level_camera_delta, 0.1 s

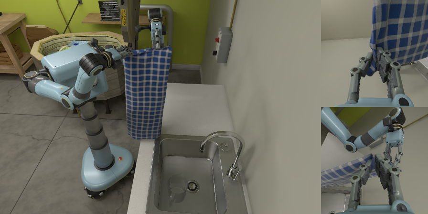R -149 482 890, 49 24 84, 54 -84 -7, 3. L -15 484 927, 7 33 -94, -2 94 33, 5. Camera 2031, -1 68 74, 100 1 0

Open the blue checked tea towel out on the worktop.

R500500500500500500497 L502500500500500500499
